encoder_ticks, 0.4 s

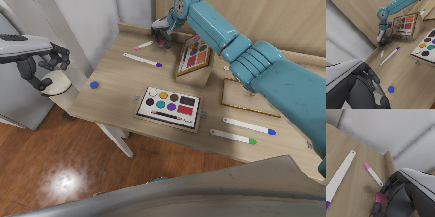R joints 70 10 -42 48 48 -61 -12, 693 -114 21, 1 0 -100, 84 54 0, 14, tips 17 26 107, 17 66 108, 6 44 69. L joints 85 65 -67 129 74 -69 30, 450 199 163, 0 0 -100, -82 57 0, 21, tips 17 -22 106, 17 -72 108, 6 -43 74. Torso joints 279. Base. Camera 144 -13 465, 47 -9 -88, -19 -98 0
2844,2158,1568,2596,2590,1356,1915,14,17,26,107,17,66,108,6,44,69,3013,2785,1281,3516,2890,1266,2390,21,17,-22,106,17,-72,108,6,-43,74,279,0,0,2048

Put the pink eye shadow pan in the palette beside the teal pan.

2736,2258,1530,2987,2512,1218,2172,0,17,27,105,19,60,106,6,44,65,3012,2786,1280,3516,2889,1267,2389,21,17,-22,106,16,-72,107,6,-44,73,279,0,0,2048
